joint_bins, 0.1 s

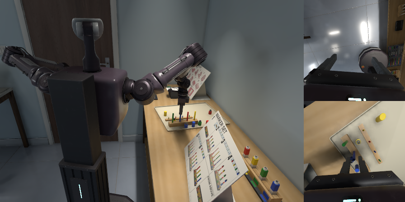R joints -39 134 12 100 -50 27 -137, 473 -405 111, 0 0 -100, 100 -6 0, 24. L joints -34 116 18 114 -64 12 128, 405 381 93, 0 0 -100, 0 -100 0, 110. Torso joints 672. Base. Camera -693 -389 706, 90 15 -41, 17 -98 2

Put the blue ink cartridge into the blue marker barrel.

127 128 128 127 129 128 128 1 128 128 128 128 128 128 128 255 128 128 128 128
